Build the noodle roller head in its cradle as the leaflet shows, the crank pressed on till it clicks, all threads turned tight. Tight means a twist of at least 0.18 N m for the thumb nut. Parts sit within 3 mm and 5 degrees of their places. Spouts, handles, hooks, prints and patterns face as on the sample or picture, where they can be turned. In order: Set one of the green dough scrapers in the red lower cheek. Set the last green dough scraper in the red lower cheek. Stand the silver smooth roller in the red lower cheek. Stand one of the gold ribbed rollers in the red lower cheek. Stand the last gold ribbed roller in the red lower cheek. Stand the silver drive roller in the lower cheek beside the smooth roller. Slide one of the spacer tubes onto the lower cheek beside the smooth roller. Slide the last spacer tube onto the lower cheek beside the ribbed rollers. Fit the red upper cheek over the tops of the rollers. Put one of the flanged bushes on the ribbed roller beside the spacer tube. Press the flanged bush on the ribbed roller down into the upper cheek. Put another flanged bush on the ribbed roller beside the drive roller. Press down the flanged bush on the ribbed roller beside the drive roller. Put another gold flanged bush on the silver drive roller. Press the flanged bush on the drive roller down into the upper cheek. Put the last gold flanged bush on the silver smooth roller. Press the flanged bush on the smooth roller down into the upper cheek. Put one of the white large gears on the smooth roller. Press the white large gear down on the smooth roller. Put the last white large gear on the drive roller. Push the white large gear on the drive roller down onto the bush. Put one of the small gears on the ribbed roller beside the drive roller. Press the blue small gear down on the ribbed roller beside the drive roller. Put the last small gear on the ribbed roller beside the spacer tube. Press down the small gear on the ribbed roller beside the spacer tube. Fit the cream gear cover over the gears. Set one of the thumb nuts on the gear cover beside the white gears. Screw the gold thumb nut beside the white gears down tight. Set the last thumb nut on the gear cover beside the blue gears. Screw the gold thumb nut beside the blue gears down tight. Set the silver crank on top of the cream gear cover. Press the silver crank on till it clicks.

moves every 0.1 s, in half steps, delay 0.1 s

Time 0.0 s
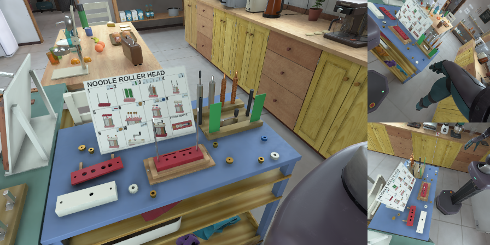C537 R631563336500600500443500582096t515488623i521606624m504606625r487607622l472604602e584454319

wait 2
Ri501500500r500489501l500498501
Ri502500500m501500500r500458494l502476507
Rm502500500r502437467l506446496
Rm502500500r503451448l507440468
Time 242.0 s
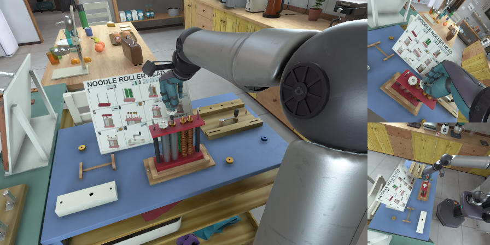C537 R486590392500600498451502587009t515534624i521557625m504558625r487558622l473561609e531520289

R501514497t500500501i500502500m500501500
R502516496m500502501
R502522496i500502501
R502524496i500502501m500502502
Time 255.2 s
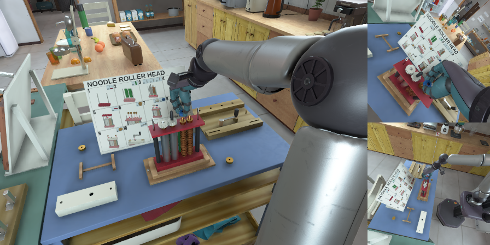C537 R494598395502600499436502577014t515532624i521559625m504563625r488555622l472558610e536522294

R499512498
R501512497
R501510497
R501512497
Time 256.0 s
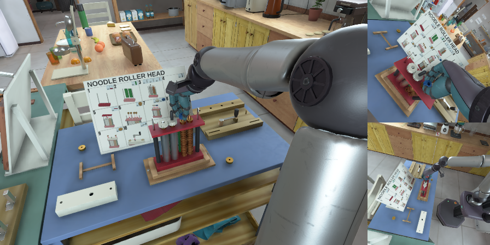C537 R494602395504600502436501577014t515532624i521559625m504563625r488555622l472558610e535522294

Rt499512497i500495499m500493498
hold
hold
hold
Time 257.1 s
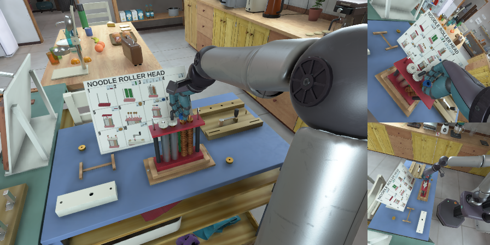C537 R494601395503600502436500577019t516529625i522562625m504565626r488558622l472560610e536522294

R506478498t500498500i499504500m500501500r500507500l501507500
R504486499
Rt500501499
hold
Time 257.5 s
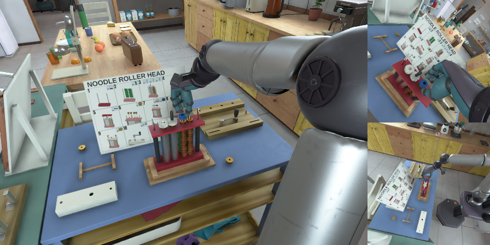C537 R495597395499600501436499577028t516525625i521568625m504568626r487568622l473570610e536522293

R502498499501500502500
hold
hold
Rt499504500i500495500m500494499r500495500l500495500
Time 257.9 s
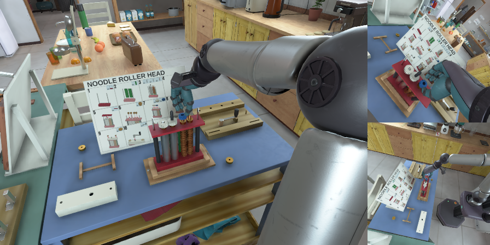C537 R495597395499600502436498577027t516526624i521568625m504568626r487568622l473570610e537522293

R499500498
R499502498i500495500m500494500r500495500l500495500
R499504498t500503500i500495500m500495500r500495500l500494500
Rt500503500i500495500m500495500r500495500l500494500
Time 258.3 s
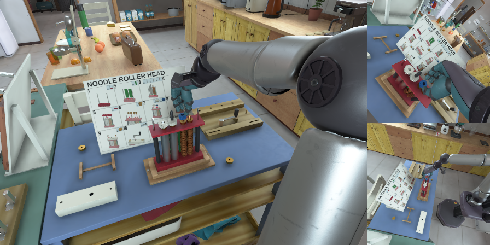C537 R495597395499600502436498577018t515530624i521563625m504562625r487563622l473565610e537522293

R501502497t500503500i500494500m500495500r500495500l500495500
R501502497t500504500
Rt500504500
R501502497t500504500
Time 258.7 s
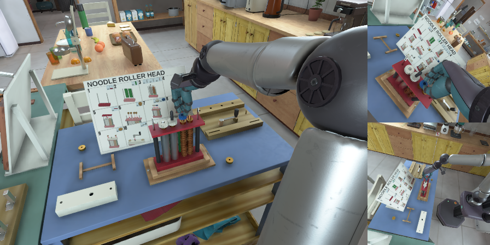C537 R495598395499600502436498577008t515533624i521556626m504556625r487557622l473559610e537522293

R501504497t500501500i500499500
R501508497t501505498i500497498m500498499
R502510499t500501500i501500500m501500500
R502512499i500502500m500501500
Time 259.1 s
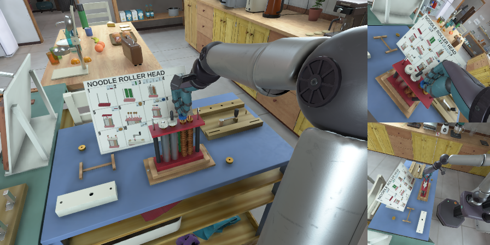C537 R495599395499600502436498577003t515537624i521554625m504555625r487557622l473558610e537522293

R502512499i500502501
R501516497
R501520497t500503499i500498499m500500501
R502524496t501507498i500496499m500499500
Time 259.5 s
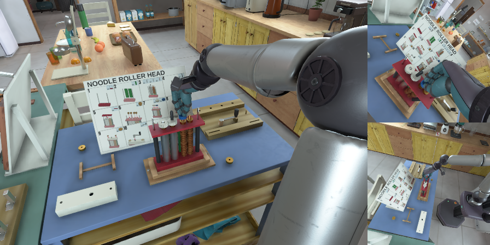C537 R495599396499600502436497577001t515538624i521555625m504555624r487557622l473558610e537522294

R502526496t501508498i500496499m500499500
R503526498t501507498r500494500l499494500
R502526499t501505498
R502526499t501503499i500500499m500501501
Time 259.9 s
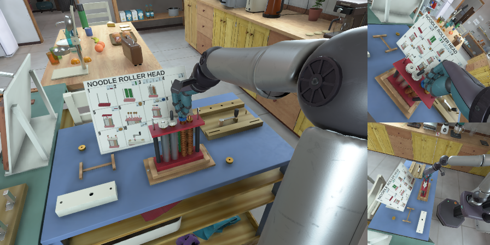C537 R495601395499600503436497577000t515540623i521552624m504553623r487555622l472557610e537522294

R501524497t501502499i500501500
Rt501502500
R501518497497498499500t501504499i500500501
hold
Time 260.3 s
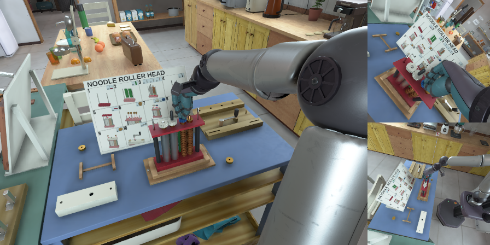C537 R495602395498600503437497577000t515539623i521552624m504552623r487551622l472553610e537523295

hold
Rt501503499i500501500
Ri500502500m500503501l500501500
R503516498t500499500i500505501m500506502r500505500l500505500
R502508496t500494501i500509502m500509502r500508500l500508500
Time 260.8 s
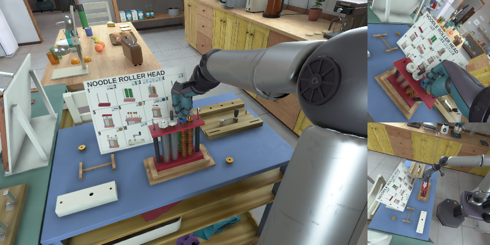C537 R495602395498600502436497577000t515539623i521552624m504553623r487551622l472553610e538523295

R503492498t500491501i500511502m500510502r500508499l500510500
R502470499t500490501i500512502m500510502r500508500l500508500
R502444499i500510502m500508502
R501432497t500498500i500503500m500502501
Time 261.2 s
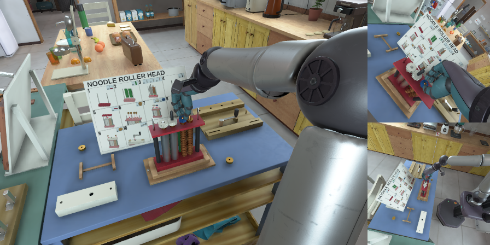C537 R495600395499600501436498577017t515531624i521563625m504563625r487561621l472564610e537523294

R502440496i500499500m500499500
R501458497t500501500
R502476499
hold
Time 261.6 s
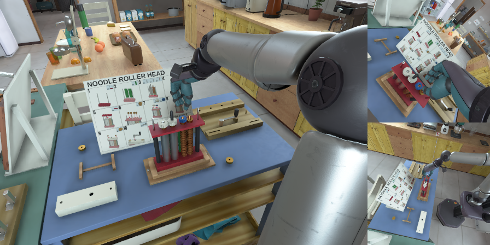C537 R495591395499600501436498577018t515530624i521563626m504563625r487563622l472565610e536522292

hold
hold
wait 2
B499498502
B498494505
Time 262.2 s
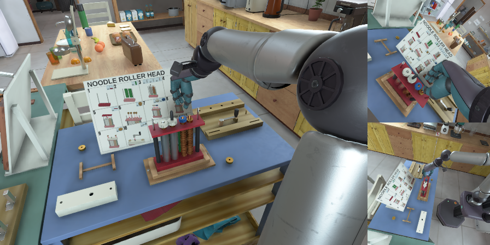C537 R495590395499600501436498577017t515531624i521563625m504563625r487563622l472565610e536521291

B496489510
B495484514
B493479518
B491475521
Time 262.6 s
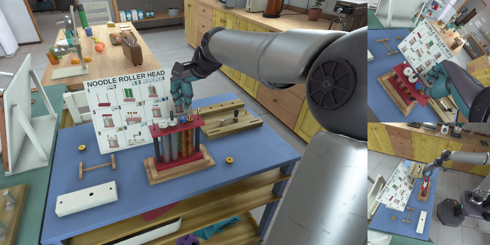C537 R495590394499600501434498575017t515531624i521563625m504563625r487563622l472565610e539521291

B490471526
B489466530
B488462533
B486458536
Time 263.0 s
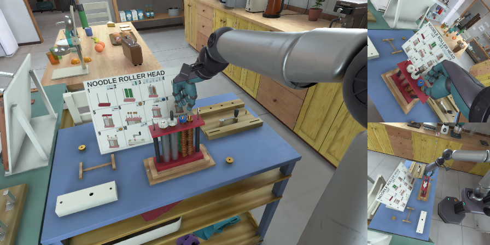C537 R498590392499600501428498570017t515531624i521563625m504563625r487563622l472565610e549521292

B485454540
B485450544
B484447546
B483444549
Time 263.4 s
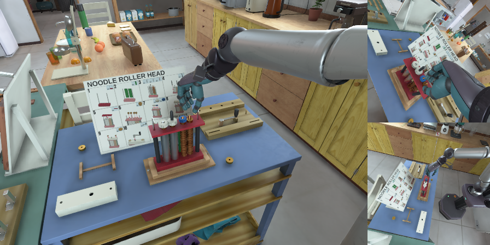C537 R502590388499600501421498561017t515531624i521563625m504563625r487563622l472565610e564521296

B482441552
B481438554
B480436556
B480433558
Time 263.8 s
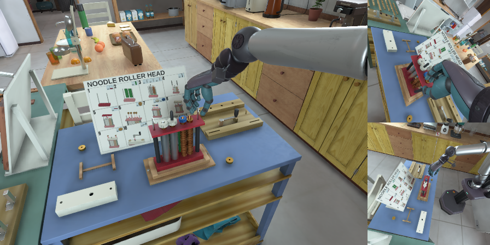C537 R507590384498600501412498548017t515531624i521563625m504563625r487563622l472565610e583521302

B480431559
B479430560
B479429562
B479428563
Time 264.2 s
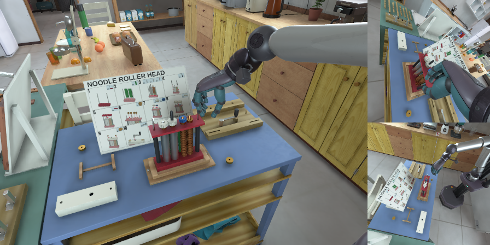C537 R515590381498600501405498532017t515531624i521563625m504563625r487563622l472565610e604521313

B479427563
B478427563
B478427563
B479428563
